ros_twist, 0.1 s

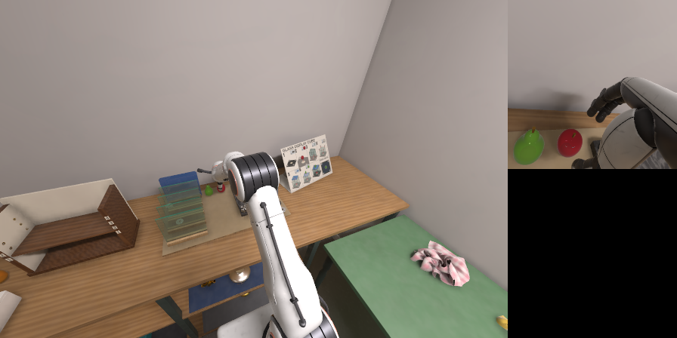R 848 20 105, 26 10 -96, 83 -52 18, 82, tips 21 15 177, 33 118 178, 9 118 178, -14 57 94, -31 55 85. Base. Camera 24 126 791, 76 -28 -59, -35 -94 0

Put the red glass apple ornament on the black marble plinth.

twist: {linear: {x: 0.052, y: 0.035, z: -0.106}, angular: {x: 0.00, y: 0.00, z: 0.00}}
gripper: {position: 0.082}
thumb: {thumb_x: 0.000, thumb_y: 0.000, thumb_z: 0.000}
index: {index_x: 0.000, index_y: 0.000, index_z: 0.000}
middle: {middle_x: 0.000, middle_y: 0.000, middle_z: 0.000}
ring: {ring_x: 0.000, ring_y: 0.000, ring_z: 0.000}
little: {little_x: 0.000, little_y: 0.000, little_z: 0.000}
cmd_vel: {linear: {x: 0.000, y: 0.000}, angular: {z: 0.00}}
